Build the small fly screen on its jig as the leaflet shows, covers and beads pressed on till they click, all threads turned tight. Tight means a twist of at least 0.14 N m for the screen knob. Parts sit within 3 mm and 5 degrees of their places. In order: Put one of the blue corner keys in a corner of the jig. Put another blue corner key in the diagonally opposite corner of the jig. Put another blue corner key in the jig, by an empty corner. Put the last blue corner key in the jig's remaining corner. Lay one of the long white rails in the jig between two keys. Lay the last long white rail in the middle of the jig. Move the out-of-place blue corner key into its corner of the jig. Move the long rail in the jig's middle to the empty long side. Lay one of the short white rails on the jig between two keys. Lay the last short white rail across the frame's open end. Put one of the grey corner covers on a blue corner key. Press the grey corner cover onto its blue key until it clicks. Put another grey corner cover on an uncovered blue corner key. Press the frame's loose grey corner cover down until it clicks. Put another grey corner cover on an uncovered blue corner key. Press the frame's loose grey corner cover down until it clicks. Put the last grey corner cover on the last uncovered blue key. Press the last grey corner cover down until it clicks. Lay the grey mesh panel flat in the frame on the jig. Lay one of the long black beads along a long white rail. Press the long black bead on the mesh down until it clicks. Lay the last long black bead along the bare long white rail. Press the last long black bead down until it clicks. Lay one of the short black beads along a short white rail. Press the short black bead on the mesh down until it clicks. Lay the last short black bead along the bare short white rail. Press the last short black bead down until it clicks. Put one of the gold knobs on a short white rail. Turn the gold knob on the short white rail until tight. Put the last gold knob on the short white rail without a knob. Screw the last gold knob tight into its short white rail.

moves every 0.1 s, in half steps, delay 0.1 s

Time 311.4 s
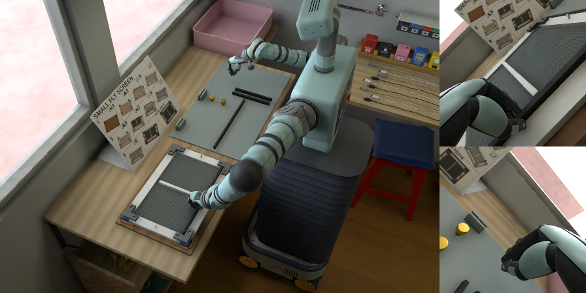C548 R516811645490599504410490541000t513537604i518544605m504541605e608798651 L481832475499600510587506452005t512470604i517452605m503453606e520726429

L504500500
hold
hold
L502496500
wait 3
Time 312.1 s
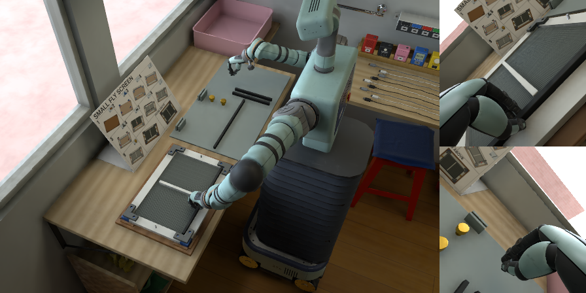C548 R516811645490599504410490541000t513537604i518544605m504541605e608798651 L481832474499600510587506452005t512470604i517452605m503453606e520726429

L502498500t500492498i500507498m500503499
L502500500t500499500i500501500m500501500
L504500500t500501500i500499500m500499500
Lt500502500i500499500m500499500
Lt500503500i500498500m500498500
Lt500504500i500498499m500498499
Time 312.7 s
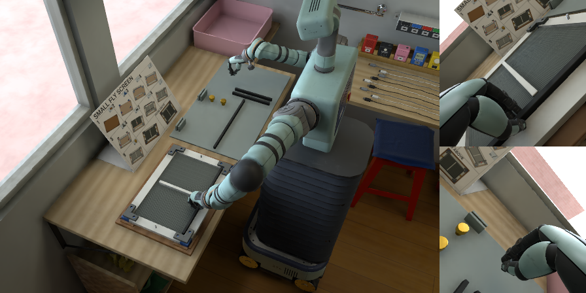C548 R516811645490599504410490541000t513537604i518544605m504541605e608798651 L481832475499600510587506452008t512470604i517450606m503451606e520726429

Lt500508500i500494499m500492499
Lt500510501m501494499
Lt501510501i501497500
Lt501510501m501499500
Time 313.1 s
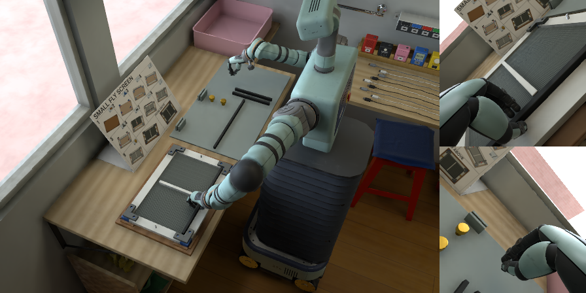C548 R516811645490599504410490541000t513537604i518544605m504541605e608798651 L481832475499600510587506452018t512475603i517444605m503444605e520726429

L502500500
Lt500508501
Lt500506502
hold
L502498500
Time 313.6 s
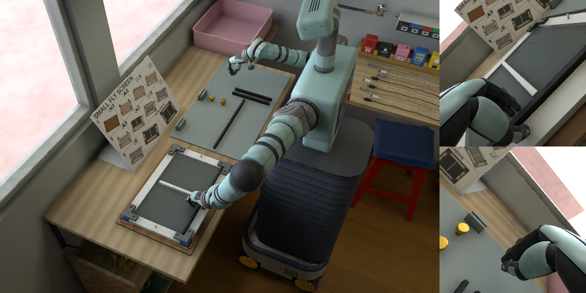C548 R516811645490599504410490541000t513537604i518544605m504541605e608798651 L481832475499600510587506452023t513479604i518444605m504444605e520726429

L502492500
L504484500
L502476500t500498500
L504478506t500492499i500504500m500504500
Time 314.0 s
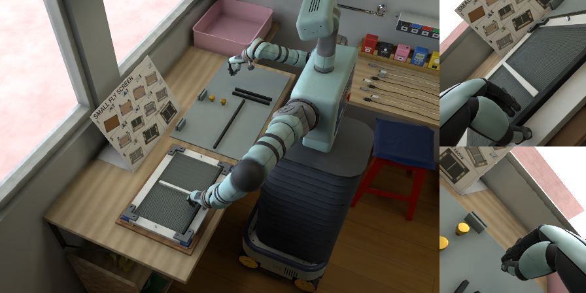C548 R516811645490599504410490541000t513537604i518544605m504541605e608798651 L481831475499600510587506452027t513483605i518444605m504444605e521725428

L508488518496500500500t500491499i500505500m500505500
L512496526492500498500t500492499i500505500m500505500
L514498530490500498500t500495500i500505500m500505500
L516498530492500500500t500496500i500505500m500505500
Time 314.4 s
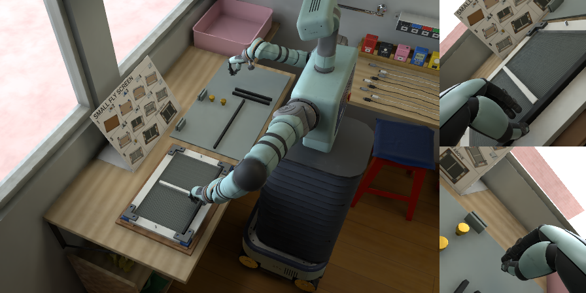C548 R516811645490599504410489541000t513537604i518544605m504541605e608798651 L483828478499600507588504452014t513475604i518449605m504448605e522724428

L516498528492500500500t500496500i500505500m500505500
L514498524492500498500t500495500i500506500m500505500
L508498514t500495500i500505500m500505500
Lt499495500m500504500
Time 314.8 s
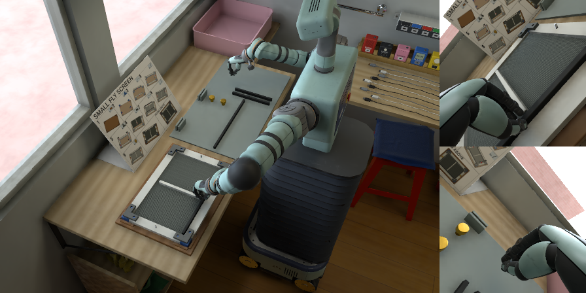C548 R516811645490599504410490541000t513537604i518544605m504541605e608798651 L485829483500600501588501452005t513471605i518454606m504453605e518725430

Lt499495500m500503500
L502496500t500498499i500502499m500501499
L502498500t501493498i499506498m500503499
L502504500t502487495i499509496m500504498
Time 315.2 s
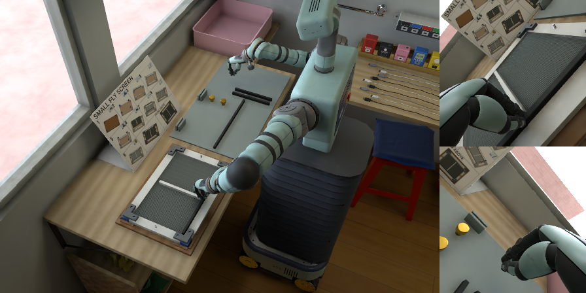C548 R516811645490599504410490541000t513537604i518544605m504541605e608798651 L486829484500600500588500452000t512466605i518457606m504458605e518725430

L502510500t501492497i499506498m500503499
L502510500t501497499i500503499m500501500
L502512500t501497499
L502512500t501497499i500501499
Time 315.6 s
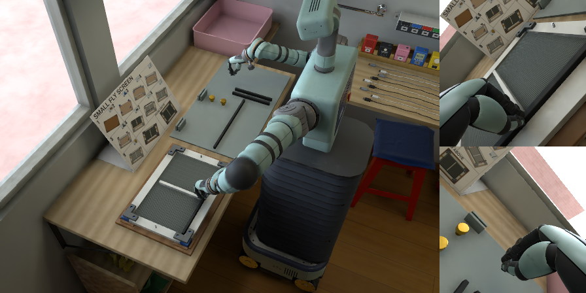C548 R516811645490599504410489541000t513537604i518544605m504541605e608798651 L486830484500600500588500452000t512465604i518459605m504460605e516726431

L502512498t501491497i500503499m500501500
Lt502485494i499507497m500502499
Lt503483494i499507497m500502499
hold
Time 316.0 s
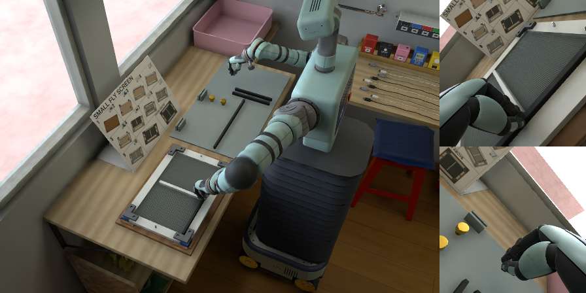C548 R516811645490599504410490541000t513537604i518544605m504541605e608798651 L485830484500600500588500452000t511466604i518462604m504462604e516727431

Lt503485494
L502490502t502488496i499505498m500501500
L506468510
L510456528t502490496i499504498m500501499
L520462560t502498499i499498500m500495500
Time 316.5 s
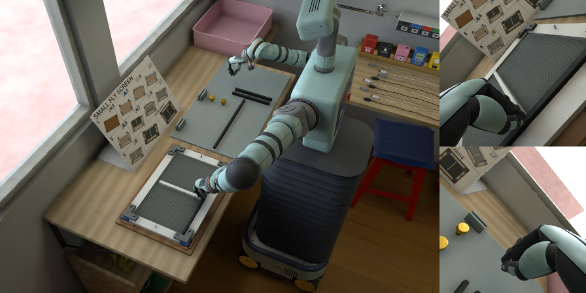C548 R516811645491599504410490541000t513537604i518544605m504541605e608798651 L485828485500600500588500452000t511464604i518460605m503460605e518725430

L524476586t502509500i501488501m499487501
L524488598t502514501i500483501m499487501
L522496600500498500500i501483501m501487501e418534564
L524498600t500508500i499490499e416536578
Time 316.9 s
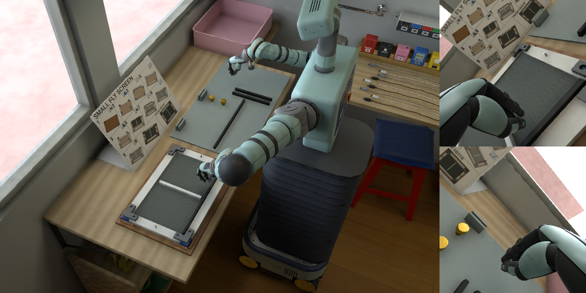C548 R516811645490599504410489541000t513537604i518544605m504541605e608798651 L490822502500600500588500452007t513471604i518452606m502450605e509728436

L524496598m501496500e424538590
L526496598e432538596
L526498598e442542602
L526498598e452538606
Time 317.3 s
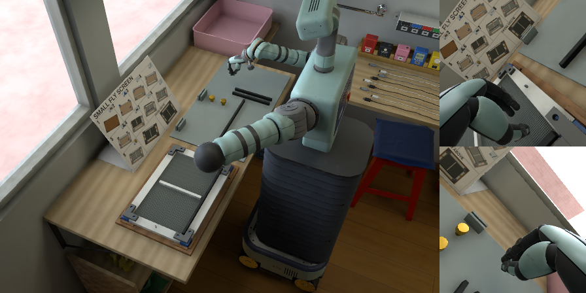C548 R516811645490599504410490541000t513537604i518544605m504541605e609798650 L495823524500600500588500453024t513478604i517442605m504443605e492736456

L524498600e462534610
L524496600e472528610
L524498598e484528608
L524498598e492522606
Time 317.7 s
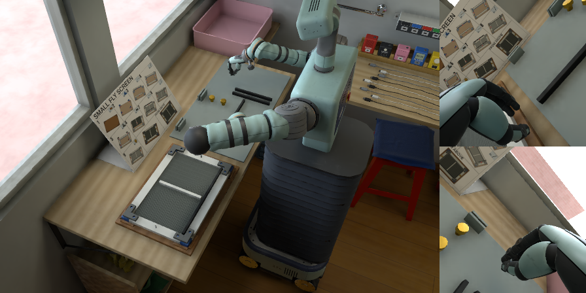C548 R516811645490599504410490541000t513537604i518544605m504541605e609798651 L500823546500600500588500453024t513479604i517442605m504443605e484744480

L524496598502498500500e500518604
L524498594e508516598
L522502588
L520506576
